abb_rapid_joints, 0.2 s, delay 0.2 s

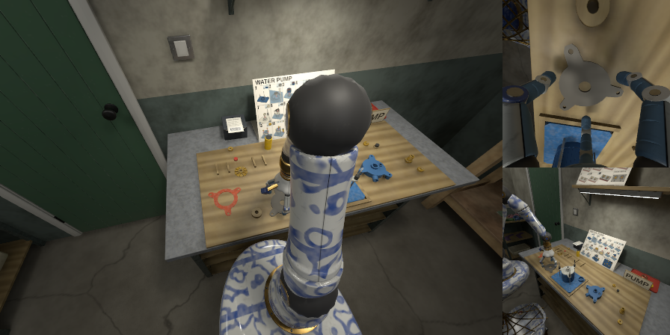R joints -3 16 -21 135 11 30 -11, 366 -89 49, 1 0 -100, 96 -28 1, 100, tips 0 -59 147, 50 29 147, -50 29 147. Torso joints 524. Base. Camera 14 131 704, 62 -17 -77, -26 -97 0
MoveAbsJ [-3.1,15.7,-21.2,134.8,11.3,30.5,-10.6], vmax, fine, tool0;
g_MoveTo 100.4;
Set_thumb [0.0,-58.6,147.2];
Set_index [50.3,29.1,147.0];
Set_middle [-50.2,28.8,147.0];
Set_torso [524.1];
Set_base [0.0,0.0,0.0];

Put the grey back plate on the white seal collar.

MoveAbsJ [-1.7,17.4,-20.4,135.6,12.7,27.8,-12.8], vmax, fine, tool0;
g_MoveTo 102.2;
Set_thumb [0.0,-59.5,147.1];
Set_index [51.6,29.6,146.9];
Set_middle [-51.3,29.4,146.9];
Set_base [-0.2,0.2,0.0];
